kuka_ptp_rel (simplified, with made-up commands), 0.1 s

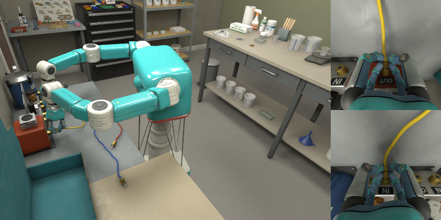R joints 96 21 -75 46 88 -82 -15, 631 -70 49, 15 4 -99, 50 86 12, 13, tips 0 -11 121, 11 0 122, 0 16 121, -16 0 121. L joints 87 41 -70 79 -97 90 -157, 571 167 50, 12 4 -99, -85 52 -8, 13, tips 0 10 122, 12 0 121, 0 -16 121, -15 0 121. Torso joints 317. Base. Camera 336 1087 768, -26 -77 -58, -96 29 5

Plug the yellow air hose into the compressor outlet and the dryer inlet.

R: PTP_REL {A1 0.02, A2 -0.06, A3 0.00, A4 -0.09, A5 0.00, A6 -0.01, A7 -0.03}
R: GRIP(0.0)
L: GRIP(0.0)
